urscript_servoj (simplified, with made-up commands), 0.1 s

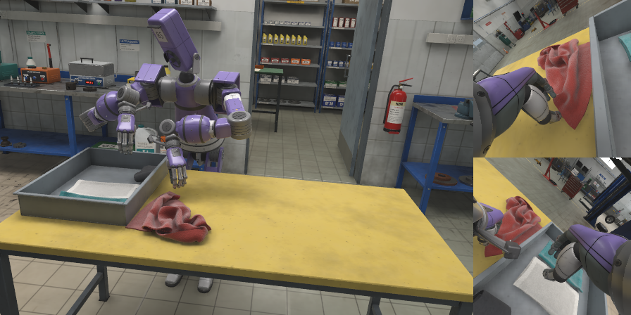R joints 85 39 -46 124 47 -94 44, 505 -93 983, 5 1 -100, 95 31 5, 33, tips 15 22 124, 21 71 125, 4 71 125, -12 71 121. L joints 105 28 -96 114 40 -107 122, 494 85 860, 5 3 -100, -80 -60 -6, 33, tips 15 -23 124, 21 -70 126, 4 -71 125, -13 -71 122. Torso joints 395. Base. Camera 1764 562 1453, -93 -17 -33, -20 98 5
right: servoj([1.4845, 0.6822, -0.8060, 2.1690, 0.8180, -1.6323, 0.7636])
right: rq_move(166)
right: set_thumb([0.015, 0.022, 0.124])
right: set_index([0.021, 0.071, 0.125])
right: set_middle([0.004, 0.071, 0.125])
right: set_ring([-0.012, 0.071, 0.121])
left: servoj([1.8382, 0.4833, -1.6701, 1.9922, 0.6980, -1.8662, 2.1231])
left: rq_move(168)
left: set_thumb([0.015, -0.023, 0.124])
left: set_index([0.021, -0.070, 0.126])
left: set_middle([0.004, -0.071, 0.125])
left: set_ring([-0.013, -0.071, 0.122])
set_torso([0.395])
set_base([0.000, 0.000, 0.0000])

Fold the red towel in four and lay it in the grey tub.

right: servoj([1.4860, 0.6818, -0.8051, 2.1695, 0.8191, -1.6334, 0.7640])
right: rq_move(167)
right: set_thumb([0.015, 0.023, 0.124])
right: set_index([0.021, 0.070, 0.125])
left: servoj([1.8470, 0.4030, -1.6997, 1.8796, 0.7666, -1.8863, 2.2392])
left: rq_move(167)
left: set_thumb([0.015, -0.022, 0.124])
left: set_index([0.021, -0.071, 0.126])
